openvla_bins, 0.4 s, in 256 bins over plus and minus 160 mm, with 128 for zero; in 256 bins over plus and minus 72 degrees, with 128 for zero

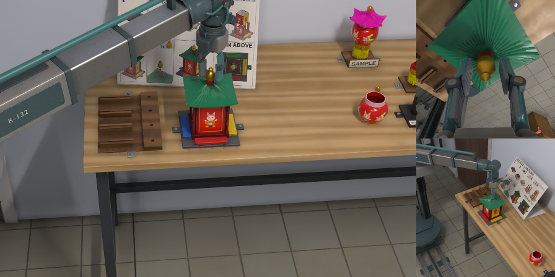R 7 -175 1843, -4 75 66, 86 36 -36, 37. Base. Camera 1284, 3 -75 -66

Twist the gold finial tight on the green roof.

128 128 128 131 66 73 98 128 128 128
